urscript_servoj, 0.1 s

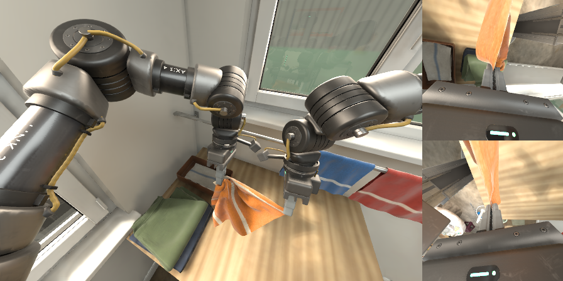R joints 125 30 -110 135 -64 37 130, 324 -192 364, -31 -2 -95, 87 -40 -27, 2. L joints 118 -3 -105 96 -70 42 75, 408 -11 364, -28 5 -96, -87 40 27, 3. Torso joints 796. Base. Head 3 39. Camera 136 4 743, 78 4 -63, 5 -100 0
servoj([2.1748, 0.5190, -1.9128, 2.3596, -1.1090, 0.6512, 2.2665]) # right
rq_move(250) # right
servoj([2.0577, -0.0510, -1.8379, 1.6719, -1.2275, 0.7398, 1.3147]) # left
rq_move(248) # left
set_torso([0.796])
set_base([0.000, 0.000, 0.0000])
set_head([0.0512, 0.6804])

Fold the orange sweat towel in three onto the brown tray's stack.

servoj([2.1743, 0.5189, -1.9134, 2.3590, -1.1095, 0.6524, 2.2652]) # right
rq_move(255) # right
servoj([2.0577, -0.0510, -1.8386, 1.6704, -1.2280, 0.7417, 1.3131]) # left
rq_move(255) # left
set_base([0.000, 0.000, 0.0001])
